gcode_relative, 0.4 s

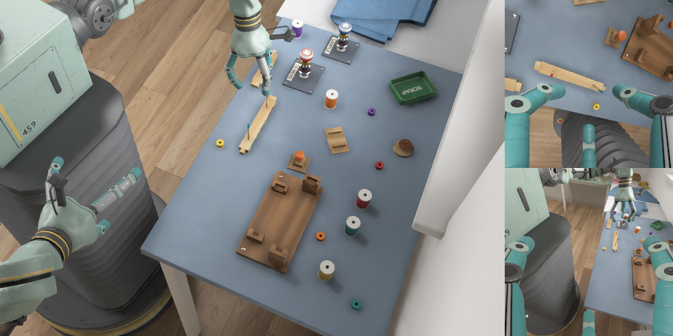R 354 -88 346, -32 84 -45, 91 14 -39, 142, tips 0 -82 147, 71 41 147, -71 41 147. L 365 398 171, 26 -16 -95, 85 -43 30, 68, tips 0 42 147, 36 -21 147, -36 -21 147. Camera 844 -334 1184, -29 44 -85, 83 56 0

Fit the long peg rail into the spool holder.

T1 G91 G1 X0.4 Y0.3 Z0.1
T2 G91 G1 X0.7 Y-0.3 Z-24.6 A1.6 B7.1 C13.5 S68.6
